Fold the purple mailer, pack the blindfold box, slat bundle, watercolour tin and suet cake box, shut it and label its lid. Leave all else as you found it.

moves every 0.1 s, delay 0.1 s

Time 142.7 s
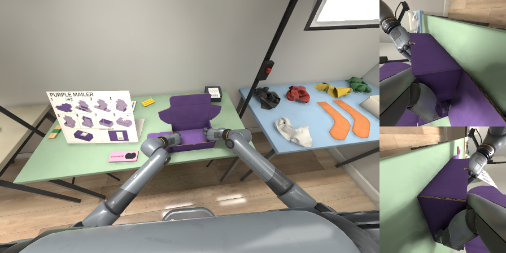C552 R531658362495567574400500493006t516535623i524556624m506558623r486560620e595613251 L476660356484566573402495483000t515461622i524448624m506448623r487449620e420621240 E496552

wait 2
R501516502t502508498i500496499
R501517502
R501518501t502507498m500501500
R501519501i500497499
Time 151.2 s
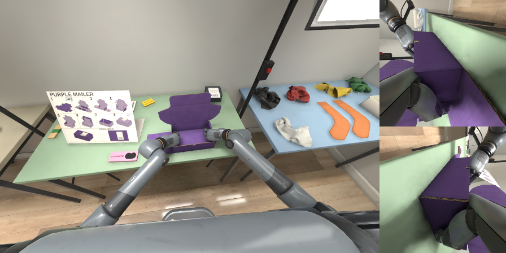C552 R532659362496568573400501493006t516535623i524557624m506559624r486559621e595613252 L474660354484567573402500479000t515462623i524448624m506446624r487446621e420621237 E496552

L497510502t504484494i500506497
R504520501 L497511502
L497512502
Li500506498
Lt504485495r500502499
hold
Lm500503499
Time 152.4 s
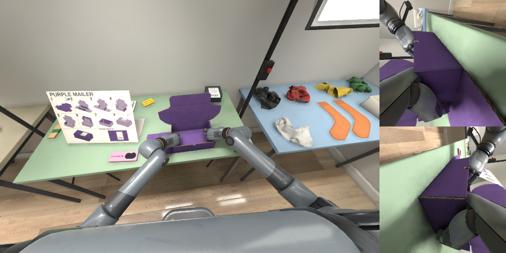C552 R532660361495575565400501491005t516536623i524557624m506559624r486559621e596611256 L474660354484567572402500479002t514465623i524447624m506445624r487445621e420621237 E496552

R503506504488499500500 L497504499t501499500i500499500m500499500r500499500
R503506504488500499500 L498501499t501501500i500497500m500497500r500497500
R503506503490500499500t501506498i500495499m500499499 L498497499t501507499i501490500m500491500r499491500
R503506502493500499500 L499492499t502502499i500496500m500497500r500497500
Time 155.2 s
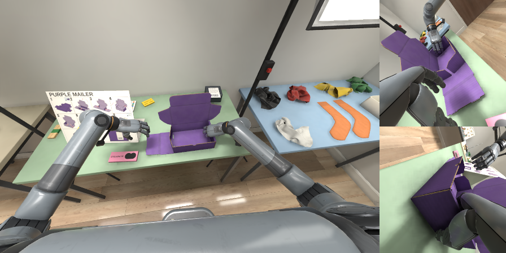C552 R532660361494586551401500490005t516536623i524557624m506559624r486559621e597609263 L433638343502598517404506472069t516496624i527410625m506410625r484410621e395605245 E496552

L475503498493499498500t501507500i501493500m500493500r499493500
L478503499493499498500t501503500i500497500m500498500r500497500
L482503499494499499500t500508500i501493500m500493500r499492500
L485503499496499499500t500503500i500498500m500497500r500497500
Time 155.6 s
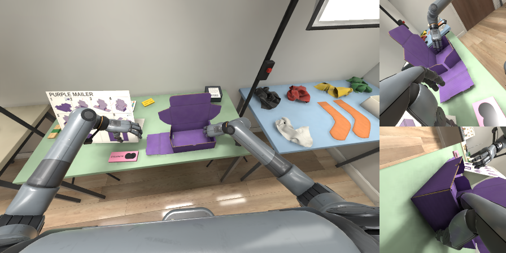C552 R532660361494586551401500490005t516536623i524557624m506559624r486559621e597609263 L422639341505600507405507470082t517502624i528404625m506404625r483404621e393602246 E496552

L488502499497499499500t500507499i501494500m500492500r499493500
L491502500497500499500t500507498i501493499m500492500r499494500
L495501501498500500500r499494500
Lr500496500
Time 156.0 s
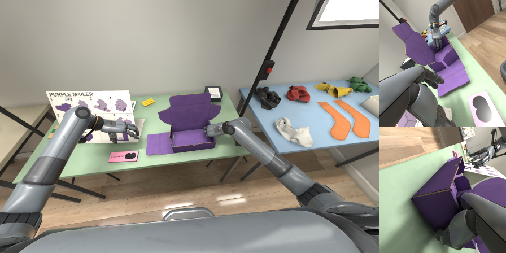C552 R532660361494586551401500490005t516536623i524557624m506559624r486559621e597609263 L417640340507600503405507469096t517511623i529396624m506395625r482396621e392601247 E496552

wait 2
Rt499506498i500494498m500500501 L501501501
hold
L502500500
L502499499
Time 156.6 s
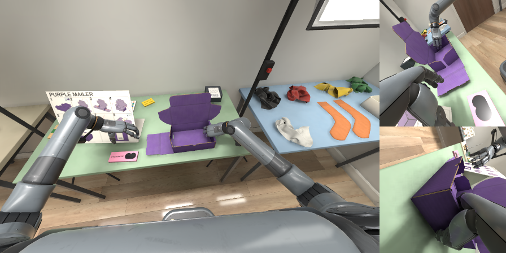C552 R532660361494586551401500490006t515536623i524557624m506559625r486559621e597609263 L417640340506600503405507469096t516513622i529394624m506394625r482393621e392601247 E496552

Rm500499498 L502499500
L501500501
hold
hold
R503507502t500510497i499493498m500499500r500497499 L501508501
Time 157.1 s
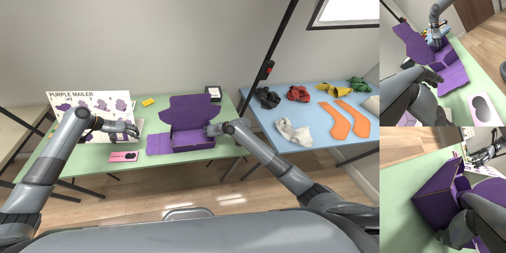C552 R532660361494586551401500490006t515535623i524556624m506559623r486559621e597609263 L418639340506600503405507469096t516513622i529394624m506394625r482393621e391601247 E496552

Rt502521492i499487495m500496499r500496498 L501515502500500499500
R504507502498500502500t504532484i498480491m500492497r501494498 L501518502500500498500
R505507502498500505500t504533484i498480490 L501517502
R506507502498500508500i498479490 L501518502501500499500
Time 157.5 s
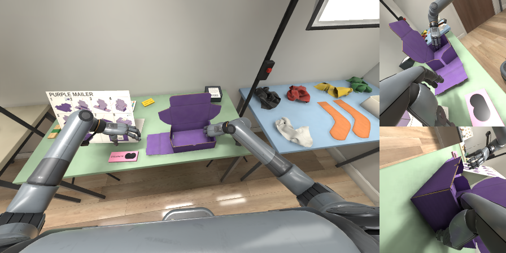C552 R532660361492586550401497490003t515537622i524556624m506558623r486559621e597609263 L418645340508600503405509469096t516513622i529394624m506394625r482393621e393602247 E496552

R506506502498500510500 L501516502501500499500
R506506502497500511500r501493497 L501510501500500499500
R506506502497500511500
R506506502497500510500 L500501501
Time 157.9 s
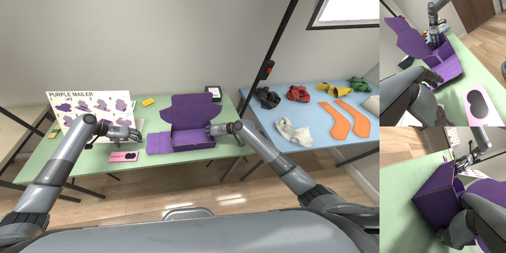C552 R533660362477584549403480489003t514538622i524556624m506559624r486561621e597609262 L418650340510599504406511469096t516513622i529394624m506394625r482393621e394604247 E496552

R506506501497501509500
R505506501497501509500
R505506501498500507500t507530486
R504506501498500504500
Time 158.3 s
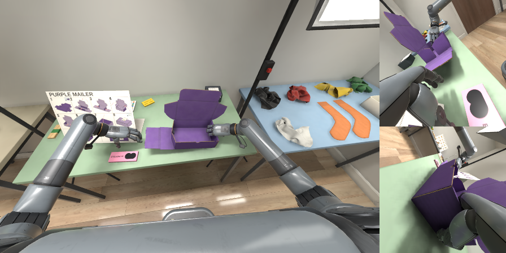C552 R534660362466582547406467490003t514538622i524556624m506559624r486561621e595610261 L418651340510599504406511469096t516513622i529394624m506394625r482393621e394604247 E496552

hold
hold
hold
hold
L501500501
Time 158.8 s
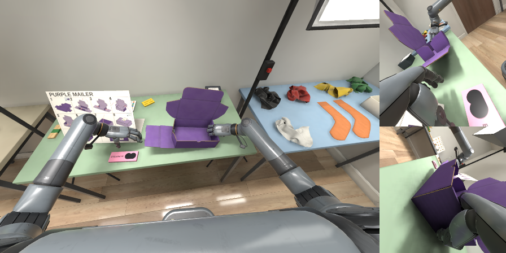C552 R534660362465581547406466490003t514538622i524556624m506559624r486561621e595610262 L418651340510599504406511469096t516513622i529394624m506394625r482393621e394604247 E496552

hold
L500500501
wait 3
L512501502
L523501504
Rt508530485i498478489m500492497r501491496 L528501505
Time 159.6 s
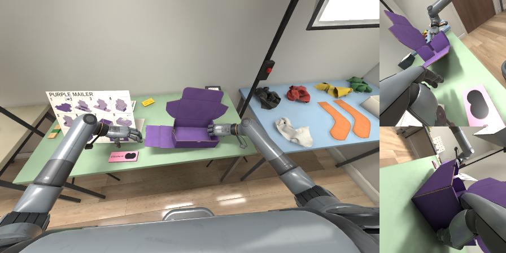C552 R534660362465581547406466490003t514538622i524556624m506559624r486561621e595610262 L420650341510599503406510469096t516513622i529394624m506394625r482393621e395604247 E496552

L527499506t501499500i500501500m500501499r500501500
R501506500500500497500 L524495506500501499500
R500506500500500494500 L522490506501502498500t500498501i500502501m500502500r500503500
R499506500500500491500m500493498r501493497 L520488506501502498500
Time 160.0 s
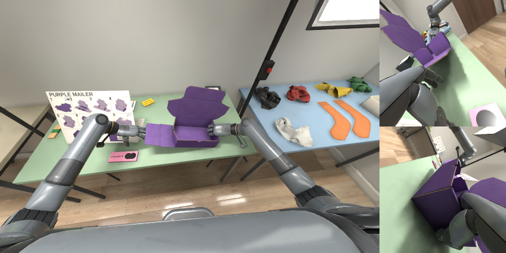C552 R534660362467582547406469489003t515538622i524556624m506558624r486560621e596610262 L432649343511599503405511470096t517512622i529395624m506395624r482394621e398606249 E496552

R498506500501501489500 L520486506501502498500t500497501i500503501m500503500r500503500
R497507499501501487500 L520485506501502499500
R496507499501500487500 L519486506502502500500t500497501i500503500m500502500r500502500
R496507499501500488500t506533484m500496498r500497499 L519486506502502500500m500501500r500502500
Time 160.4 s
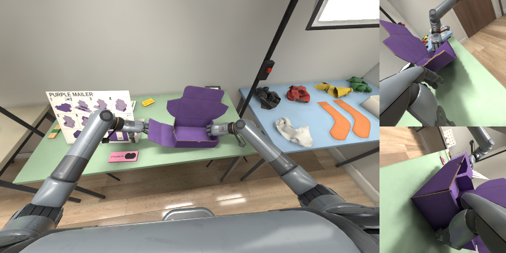C552 R533660362479585549402482490003t516536623i524556624m506557624r487557619e597608262 L439644345513599505405513472095t517509623i529398625m506398625r482397621e399606252 E496552

R496508499501500488500 L519486506502502500500t500497501i500502500m500502500r500502500
R496509499500500490500 L519487506502502501500t500494502i500501501m500501500r500502500
R497510499500500491500 L519489506502502502500t500489502i500505501m500502500r500504500
R498512499500499493500 L519489506502502502500t500480502i499510502m500504500
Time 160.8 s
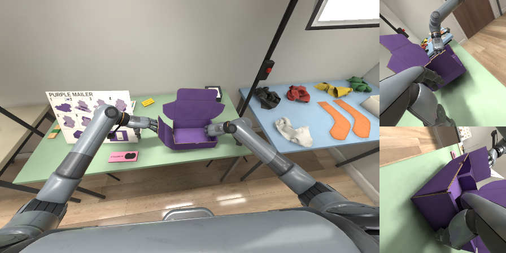C552 R532660362493586551401497490003t516535623i524555623m506556623r487556619e597608264 L447638347512599508404514476089t517506624i528400625m506401625r483399621e400606255 E496552

R499513499499499495500 L517491506502502502500t501470501i499516502m500507500r500502500
R500512500499500497500t506534483i499482492m500493496r500498500 L511495504t501475499i499514501m500507500
Lt500516497i501493498m500497499
R500512500498500499500 Lt499526498m500493500
